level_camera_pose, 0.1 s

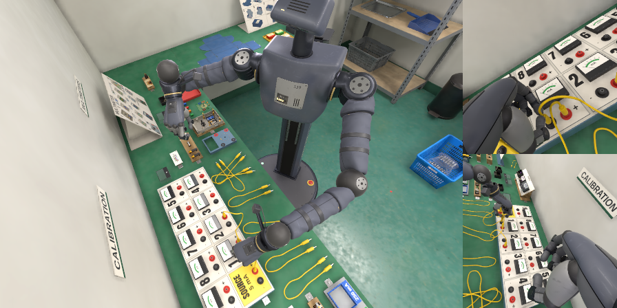R -207 604 543, 21 98 -3, -14 0 -99, 12, tips 18 28 106, 17 66 108, 6 43 74, -10 41 66, -21 39 60. L -40 888 208, -9 98 19, 91 0 42, 0, tips 18 -34 106, 19 -50 107, 6 -43 73, -10 -40 65, -21 -39 59. Base. Camera 975, -7 81 59, 100 9 0
R448651386521598497486500401012t500500500i500500500m500500500r500500500l500500500 L490722302491598519591500542000t500500500i500500500m500500500r500500500l500500500 B500500500

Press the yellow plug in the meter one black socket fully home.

Rt500499500i501500500m500500501l501500499 Lt501495498i501503498m501500497r500500497l501500497
